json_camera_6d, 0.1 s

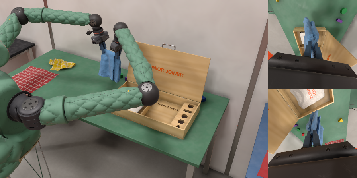R -104 -210 1762, -13 68 72, -67 48 -57, 7. L -197 -254 1824, 23 86 46, 67 -48 56, 9. Base. Camera 1172, 0 -83 -56
{"right": {"position": [-0.104, -0.210, 1.762], "rotation": [0.734, 0.557, -0.388, -0.666, 0.482, -0.569], "gripper": 0.007}, "left": {"position": [-0.197, -0.254, 1.824], "rotation": [-0.705, -0.177, 0.687, 0.671, -0.480, 0.565], "gripper": 0.009}, "base": [0.000, 0.000, 0.000]}

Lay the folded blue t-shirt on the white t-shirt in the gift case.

{"right": {"position": [-0.069, -0.204, 1.755], "rotation": [0.769, 0.531, -0.357, -0.626, 0.512, -0.587], "gripper": 0.006}, "left": {"position": [-0.167, -0.244, 1.812], "rotation": [-0.740, -0.152, 0.655, 0.625, -0.514, 0.588], "gripper": 0.009}, "base": [0.000, 0.000, 0.000]}
